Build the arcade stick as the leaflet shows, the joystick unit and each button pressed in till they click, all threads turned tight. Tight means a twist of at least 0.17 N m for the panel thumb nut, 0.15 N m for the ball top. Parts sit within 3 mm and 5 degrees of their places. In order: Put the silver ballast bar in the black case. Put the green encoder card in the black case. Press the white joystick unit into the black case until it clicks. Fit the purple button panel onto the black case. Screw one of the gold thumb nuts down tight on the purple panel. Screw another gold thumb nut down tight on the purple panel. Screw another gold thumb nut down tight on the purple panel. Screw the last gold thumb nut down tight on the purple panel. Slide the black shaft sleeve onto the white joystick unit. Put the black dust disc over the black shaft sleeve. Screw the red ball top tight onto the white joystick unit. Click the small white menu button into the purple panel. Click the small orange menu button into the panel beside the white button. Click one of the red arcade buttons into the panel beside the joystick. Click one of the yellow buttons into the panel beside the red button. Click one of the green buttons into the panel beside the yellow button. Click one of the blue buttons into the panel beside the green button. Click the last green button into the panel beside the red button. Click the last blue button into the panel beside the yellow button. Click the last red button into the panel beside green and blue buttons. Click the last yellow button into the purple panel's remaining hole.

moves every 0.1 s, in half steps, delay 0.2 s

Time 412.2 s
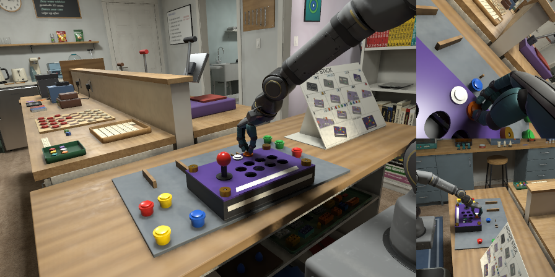C518 R525569427500600500450500586005t513531603i520548604m505548604e585484353

R506520497t501500500i500501501m500500501
Rt501503499i500498499m500499500
Rt501504499i499496499m500498500
R506520497
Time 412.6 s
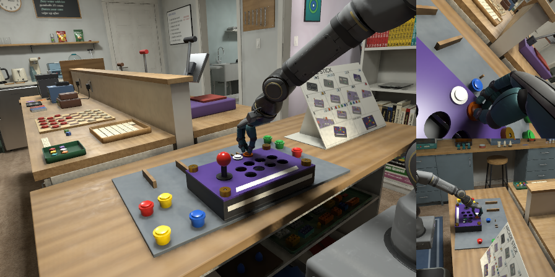C518 R525569427500600501450499586005t513531603i520549605m505548604e585484354

Ri500499500
R506506497t501502500i500502501m500500501
R506480497t500493501i501509501m500508502
R495454491500492500500t500484501i501517501m500516502
R476430477500480502500t500480501i501518500m500519501
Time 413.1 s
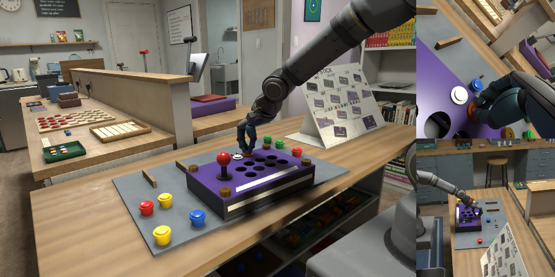C518 R525569427501600500450500586006t513531603i519549605m505549604e585484353

R447432458500468502500i500513500m500513500
R411454435500460502500
R386476418500458500500t500497500
R371490409500456500500
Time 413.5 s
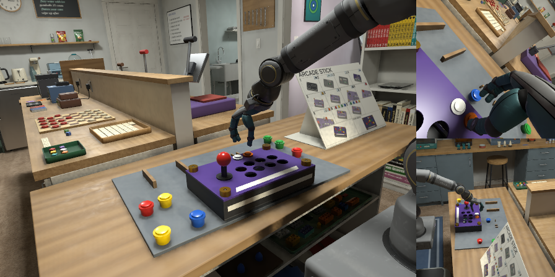C518 R518560422500600500439500579042t513512604i520567605m505567605e586483349

R366494405500460500500
R364498406500464502500
R364498404500470502500
R364498404500476502500
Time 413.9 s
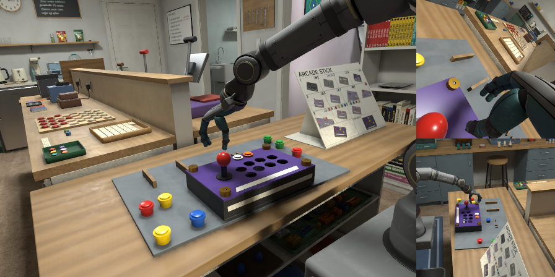C518 R497558408501600500423500563044t513511604i520567605m505568605e582485353

R364500404500480502500
R366508407500486502500e412542544
R380528415500488502500
R400558430500492502500
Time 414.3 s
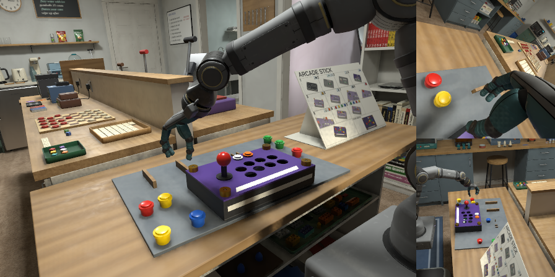C518 R475558393501600500416500554044t513511604i520567605m505568605e572489359

R432576450500494502500
R461580472
R484564486
R497540494
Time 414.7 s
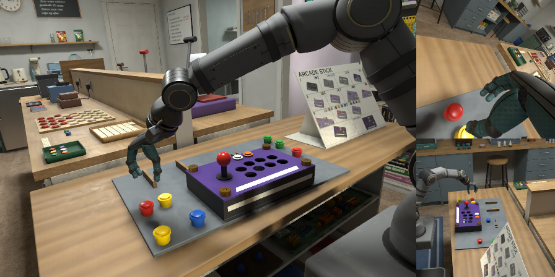C518 R461567384501600500414500550044t513511604i520567605m505568605e560495363

hold
hold
hold
hold
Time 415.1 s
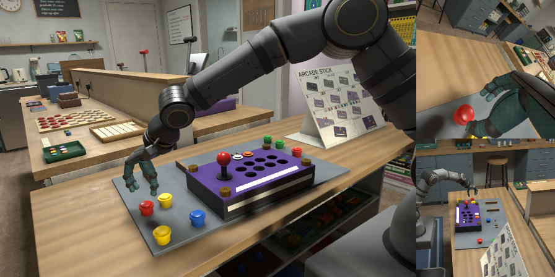C518 R460572383500600501413500550044t513511604i520567605m505568605e558496363

R504524499
R504546497498500500500t500504500i500497500m500497500
R504560497t500509500i500492500m500492500
R504554499t500502500i500499500m500499500
R504536497t500506500i500498500m500498500
